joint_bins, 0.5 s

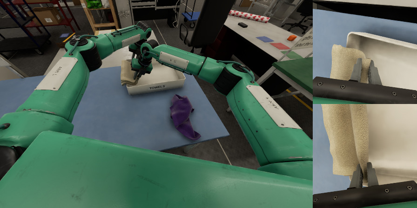R joints 83 -2 -84 69 -88 67 -135, 606 226 97, -3 46 -89, 40 -81 -44, 11. L joints 90 18 -96 45 76 -103 47, 773 292 96, -14 40 -91, 35 -84 -42, 15. Torso joints 559. Base. Head 10 55. Camera 128 14 539, 56 10 -82, 17 -98 0

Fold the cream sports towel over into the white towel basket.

125 136 122 132 123 126 125 14 120 117 132 114 127 138 127 18 128 128 128 128 128 128
